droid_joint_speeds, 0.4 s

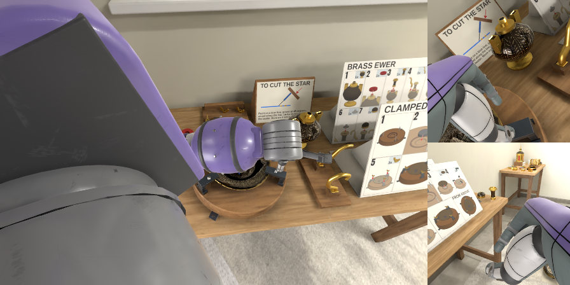R joints 46 83 -62 129 3 -33 119, 440 -238 205, 35 50 -79, 93 -31 21, 8, tips 15 30 124, 16 63 126, 6 43 74, -10 40 66. L joints 28 38 -30 126 6 -100 80, 422 222 134, 9 -11 -99, -76 -65 0, 21, tips 15 -21 125, 15 -72 126, 6 -43 74, -10 -40 66. Torso joints 507. Base. Head 56 50. Camera 82 64 598, 36 53 -77, 83 -56 0

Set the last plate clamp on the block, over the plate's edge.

[0.00, 0.00, 0.00, 0.00, 0.00, 0.00, 0.00, 0.91, 0.000, 0.000, 0.000, 0.000, 0.000, 0.000, 0.000, 0.000, 0.000, 0.000, 0.000, 0.000, -0.04, -0.05, 0.21, -0.15, -0.14, -0.29, 0.31, 0.78, 0.000, 0.000, 0.000, 0.000, 0.000, 0.000, 0.000, 0.000, 0.000, 0.000, 0.000, 0.000, 0.000, 0.000, 0.000, 0.000, 0.00, 0.00]
